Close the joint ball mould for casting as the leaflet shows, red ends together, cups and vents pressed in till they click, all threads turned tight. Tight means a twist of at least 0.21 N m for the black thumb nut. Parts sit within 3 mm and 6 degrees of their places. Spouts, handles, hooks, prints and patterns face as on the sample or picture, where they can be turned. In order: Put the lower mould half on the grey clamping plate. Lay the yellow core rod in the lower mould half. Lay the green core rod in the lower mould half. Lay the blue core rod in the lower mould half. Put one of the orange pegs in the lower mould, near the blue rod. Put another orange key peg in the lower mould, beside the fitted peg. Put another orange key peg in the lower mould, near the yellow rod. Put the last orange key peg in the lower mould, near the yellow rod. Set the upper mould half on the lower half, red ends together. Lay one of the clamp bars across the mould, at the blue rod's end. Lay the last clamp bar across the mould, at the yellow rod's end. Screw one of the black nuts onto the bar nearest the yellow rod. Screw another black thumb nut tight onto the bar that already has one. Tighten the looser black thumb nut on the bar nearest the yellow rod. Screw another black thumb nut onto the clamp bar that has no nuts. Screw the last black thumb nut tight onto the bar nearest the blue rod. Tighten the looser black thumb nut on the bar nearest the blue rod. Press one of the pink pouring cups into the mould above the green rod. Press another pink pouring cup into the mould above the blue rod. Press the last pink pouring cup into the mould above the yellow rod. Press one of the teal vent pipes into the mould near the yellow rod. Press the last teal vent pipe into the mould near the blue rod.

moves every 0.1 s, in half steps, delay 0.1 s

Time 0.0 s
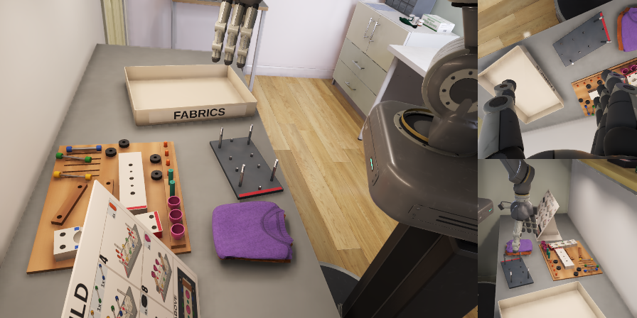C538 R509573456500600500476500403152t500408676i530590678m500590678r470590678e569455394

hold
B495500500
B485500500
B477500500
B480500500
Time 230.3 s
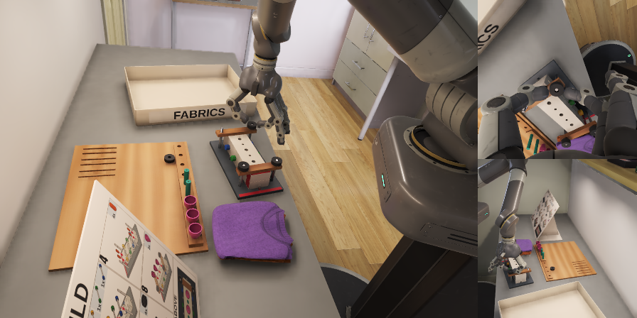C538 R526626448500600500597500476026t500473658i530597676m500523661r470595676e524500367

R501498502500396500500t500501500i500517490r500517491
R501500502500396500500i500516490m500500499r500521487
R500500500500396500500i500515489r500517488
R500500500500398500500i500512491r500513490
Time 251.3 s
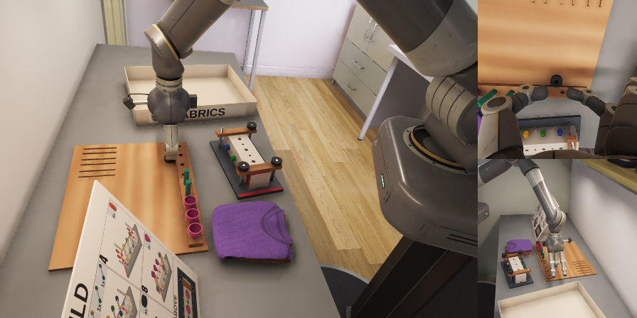C538 R471634420500600502476498597030t500472658i530625657m500526660r470624657e526498368

R501506502
R500502500
hold
hold
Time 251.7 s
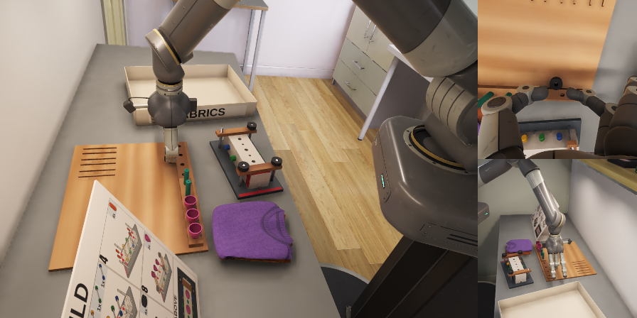C538 R471635420500600502476498597030t500472658i530625657m500526660r470624657e525499369

hold
R503508501
R503518501
R502524499
R500522500
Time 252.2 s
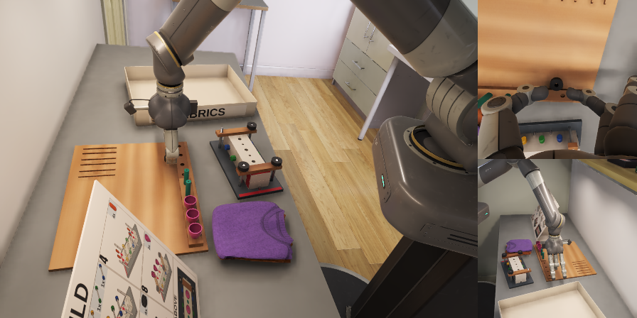C538 R471637420500600502476498597030t500472658i530625657m500526660r470624657e524500369

R500516500
R500510500
hold
hold
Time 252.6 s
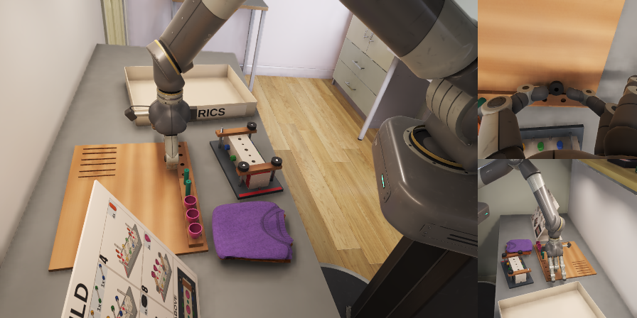C538 R472641420500600502476498597030t500472658i530625657m500526660r470624657e523503370

hold
Rt500505500m500495500
hold
Rm500495500
Rt500503500m500495500
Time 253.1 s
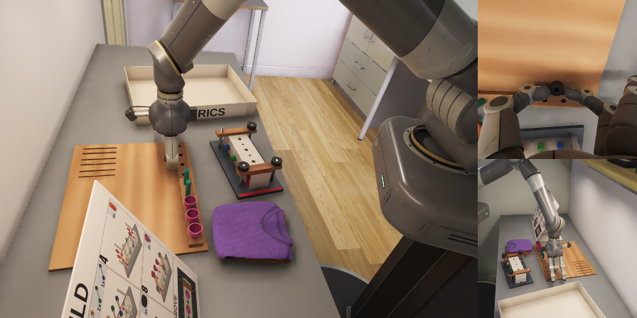C538 R472641420500600502476498597023t500476658i530625657m500522660r470624657e523503370

Rt500503500m500495500
Rm500495500
Rt500500499m500497499
Rt500503497i500497503m500493496r500496504
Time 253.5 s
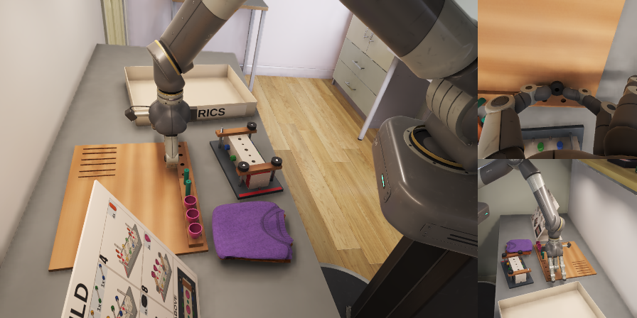C538 R472641420499600502476498597019t500477659i530625657m500519661r470624657e523503370

Rt500505496i500493506m500489494r500493506
Rt500506496i500492506m500489494r500493506
R500492500t500508496i500492506m500488494r500492506
R500476500i500492506r500492506
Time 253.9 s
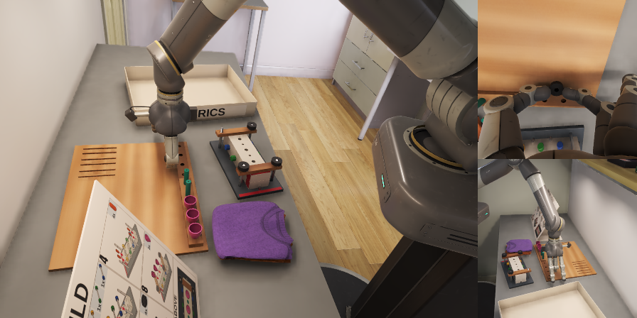C538 R472641420500600502476498597019t500476658i530617663m500519660r470618663e523503370

R503454501500488500500i500492505r500492506
R510436505500470500500i500492505r500492505
R517436511500452500500i500492505r500492505
R519450512500440500500i500492505
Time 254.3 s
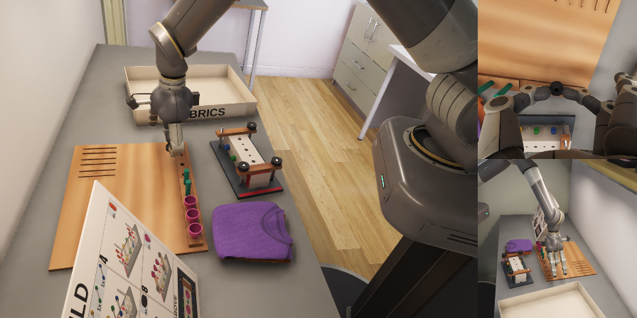C538 R473630421499600502461498592019t500476658i530608669m500519660r470608670e527496370

R522466513499434498500i500492505r500493504
R522474513499432498500i500492504
R522478513499434498500
R520482514499434498500i500496502r500497501
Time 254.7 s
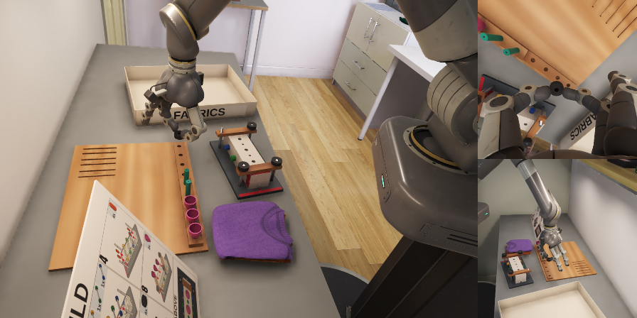C538 R478622423498600501421498561019t500476658i530599674m500519660r470601674e535487377

R520484514500432500500i500496501r500497501
R522486513500432500500
R522488513499434498500r500496501
R522490513499434498500
